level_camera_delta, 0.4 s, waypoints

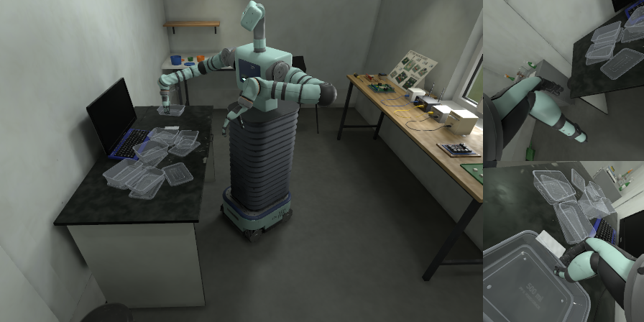R -494 801 1714, 1 98 20, -3 20 -98, 0, tips 13 34 104, 17 43 105, 3 42 105. L -34 578 1057, 0 100 0, 80 0 60, 81, tips 13 10 103, 18 -89 104, 3 -90 105. Base. Camera 881, 0 57 82, 100 0 0

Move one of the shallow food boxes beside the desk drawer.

R511516520501466500501t500514494i499491496m500495498 L500500500499500500500t500500500i500500500m500500500 B500499500
